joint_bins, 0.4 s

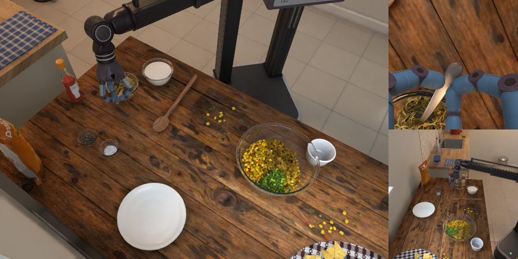R joints 65 206 206 17 -83 36, 482 -774 72, 31 0 -95, -21 -98 -7, 6, tips 0 -19 133, 6 4 132, -6 4 132. Torso joints 706. Camera 1195 -646 916, -54 11 -83, 19 98 1

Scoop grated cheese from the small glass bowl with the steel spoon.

118 140 140 93 107 142 0 128 128 128 128 128 128 128 128 128 128
